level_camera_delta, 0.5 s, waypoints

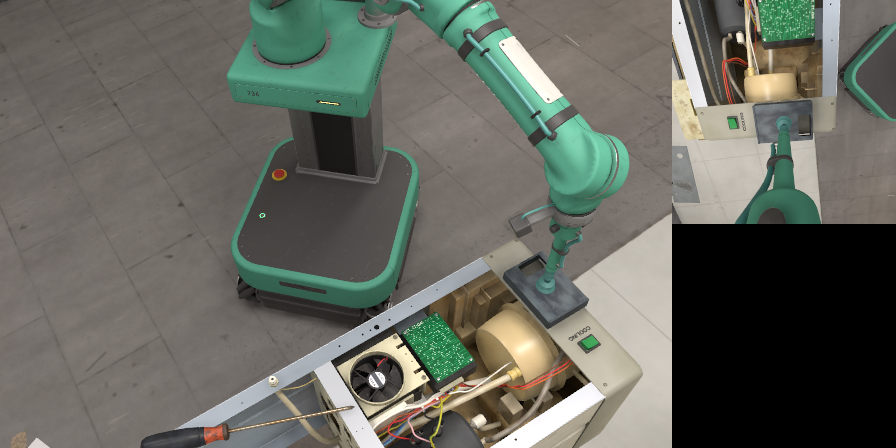R 276 964 568, 0 100 -1, -57 0 82, 0. Camera 1766, -7 80 60, 100 8 0

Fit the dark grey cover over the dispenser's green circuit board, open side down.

R497470499501500500500
